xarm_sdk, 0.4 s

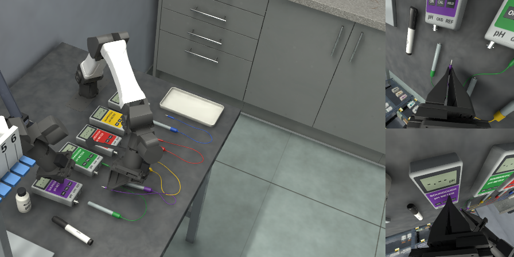R 217 -110 43, 46 26 -85, -19 96 20, 0. L 350 -55 40, -2 -47 -88, -10 88 -47, 5. Camera 802 -850 1215, -20 68 -71, 91 39 12
right.set_servo_cartesian([217.4, -110.4, 43.3, 167.0, 29.4, -175.2])
right.set_gripper_position(0)
left.set_servo_cartesian([350.0, -55.4, 39.7, -152.2, -3.9, -175.4])
left.set_gripper_position(54)

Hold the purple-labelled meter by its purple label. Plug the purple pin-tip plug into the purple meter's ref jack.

right.set_servo_cartesian([217.4, -110.4, 43.6, 167.0, 29.4, -175.3])
left.set_servo_cartesian([310.2, -73.2, 20.0, -147.7, -4.7, -178.2])
left.set_gripper_position(0)
